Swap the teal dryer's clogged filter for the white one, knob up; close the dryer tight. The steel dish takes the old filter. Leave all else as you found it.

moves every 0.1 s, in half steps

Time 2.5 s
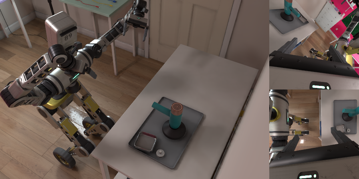C547 R437707465526588540592490463110e368703431 L494725559480548414406466503110e472756635

hold
R500496500 L500496500
R500484500e500484500 L500484500e500484500
R500468500e499468499 L500470500e501470499
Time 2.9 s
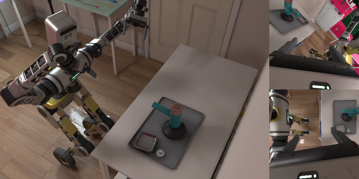C547 R437705465526588540592490463110e368702432 L494722559480548414406466503110e471754635

R500456500e500456500 L500456500e500456500
R500448500e504454504 L500448500e496444501
R500448500e504454504 L500448500e494444502
R499456501e501458501 L500456500e499454501
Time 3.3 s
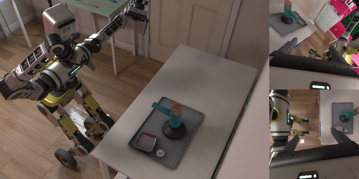C547 R437694465526588540592490463110e369692432 L494712559480548414406466503110e471743636

R500462500e499460499 L500460500e501462499
R500460500e499460499 L500460500e501462499
R500458500e500458500 L500460500e501460499
R500458500e500458500 L500458500e500458500
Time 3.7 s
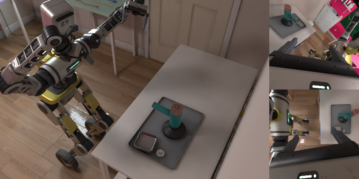C547 R437685465526588540592490463110e368684432 L494703559480548414406466503110e471734636

R500460500e500458500 L500460500e500460500
R500468500e496462496 L500468500e504470499
R500482500e495474494 L500482500e506488498
hold
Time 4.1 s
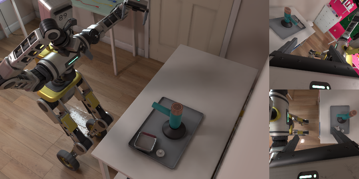C547 R437680465526588540592490463110e368676431 L494697559480548414406466503110e472728635

hold
hold
hold
hold
B505500497
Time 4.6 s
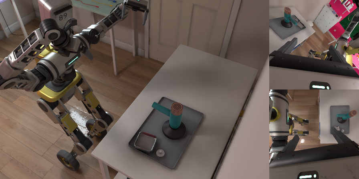C547 R437680465526588540592490463110e368676431 L494697559480548414406466503110e472728635

B517500489
B533499479
L506502495 B546499472
B553499468
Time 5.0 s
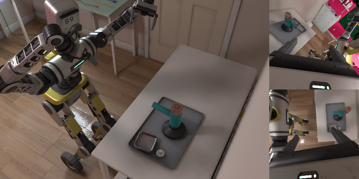C547 R445680453528588538590490457110e372676426 L507697543475548416406466509110e487728624

B552499468
B545499472
B532499480
B515499490
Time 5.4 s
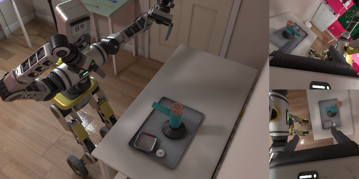C547 R453680439531588536587490451110e379676416 L522697524468548418407466516110e510728604

hold
hold
hold
hold
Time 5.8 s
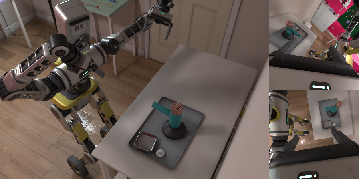C547 R452680439531588536586490451110e379676416 L522697525468548418407466516110e510728603

hold
hold
hold
hold
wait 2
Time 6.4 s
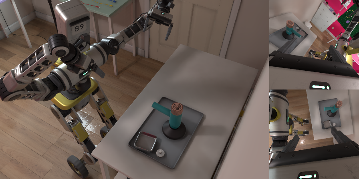C547 R453680439531588536586490451110e379676416 L522697525468548418407466516110e510728603

Re500500500 Le504506496
hold
Le506508492
Re500498500 Le513512488
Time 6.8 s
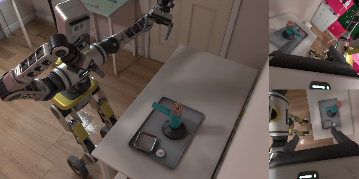C547 R453679439531588536586490451110e379676416 L522697525469548418407466516110e511729602

Le519518483
Le526522475
Le529526466
R504506502501504501460 L501506492500504497472e526520469
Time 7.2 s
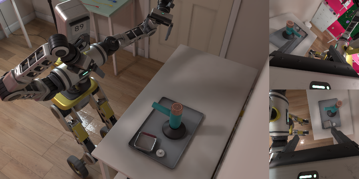C547 R453680439531588536586490451109e379676416 L522697524468548418407467516110e516734597

R514516506504510502460 L503514479503508495500e520510474
R525530513507518502473 L508528461506514489500e526508463
R536544516511526504500 L511540443508522482500
R543554518512532505500 L513548430510526478500
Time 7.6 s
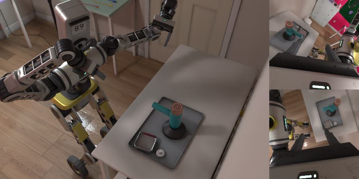C547 R459687442534587536578495438069e378677415 L523704515463555425407475527082e522736588

R546556518512534505500 L513548427510528478500
R545556521512534505500 L513548430510528478500
R545556521514532504500 L514544434511528479500
R545556521514532504500e508494506 L514542437513528478500
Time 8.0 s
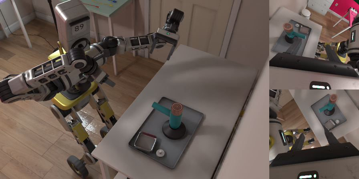C547 R467698446539585535563503422069e380677414 L526713502459565436411485543082e530738571

R546556518512534505500e512492508 L515542439511528477500
R545556521512534505500e521502497 L516540440510526478500
R545558521512534505500e527504495 L518538442510526478500
R545556521514534504500e525496504 L518536444510528478500e506478449
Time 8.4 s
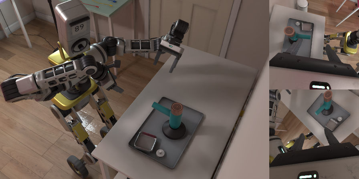C547 R477710451544583533541514410069e384677414 L529722489459577451420495559082e533737555

R545556521514534504500e528488513 L517534447510528478500e504468462
R544556520512534505500e532484517 L519532452510526478500e502464463
R546556518512534505500e536482522 L519530452510526478500e500466460
R546556518512532505500e539482526 L521530452510528478500e498466456
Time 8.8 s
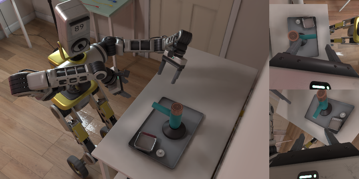C547 R487722455549582529516524404069e391674418 L533729478463586466434502575082e533730546

R544556520512532505500 L521530452510528478500e494468451
R544556520514534504500 L521528452510526478500e492470448
R544556520513534502500 L523526453509526476500e490468447
R544556520511534504500 L521524455509528476500e488470444
